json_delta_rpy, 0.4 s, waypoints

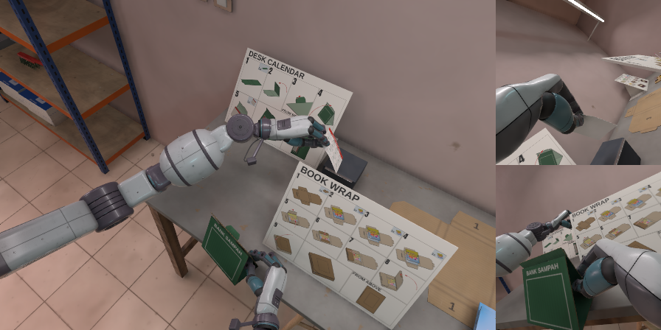R 762 -36 64, 13 87 -47, 94 3 33, 0, tips 22 49 153, 29 67 154, 6 66 154. L 1114 75 224, 70 -44 -56, -38 43 -82, 0, tips 21 -50 152, 25 -64 155, 8 -56 78. Base. Camera 513 -287 958, 39 46 -79, 79 -61 3

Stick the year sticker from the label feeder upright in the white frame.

{"right": {"position": {"x": -0.9, "y": 24.9, "z": 1.6}, "rotation": {"roll": 0.3, "pitch": 5.4, "yaw": -1.0}, "thumb": {"thumb_x": 1.1, "thumb_y": 16.8, "thumb_z": -6.1}, "index": {"index_x": 0.1, "index_y": -10.5, "index_z": -4.1}, "middle": {"middle_x": 0.5, "middle_y": -6.0, "middle_z": -3.1}}, "left": {"position": {"x": -54.7, "y": 82.3, "z": 28.2}, "rotation": {"roll": -3.0, "pitch": -3.3, "yaw": -5.1}, "thumb": {"thumb_x": 1.8, "thumb_y": -13.4, "thumb_z": -4.8}, "index": {"index_x": 2.7, "index_y": 15.5, "index_z": -6.8}, "middle": {"middle_x": 0.0, "middle_y": 0.5, "middle_z": 0.7}}, "base": {"forward": 0.0, "left": -0.1, "turn_left": 0.0}}
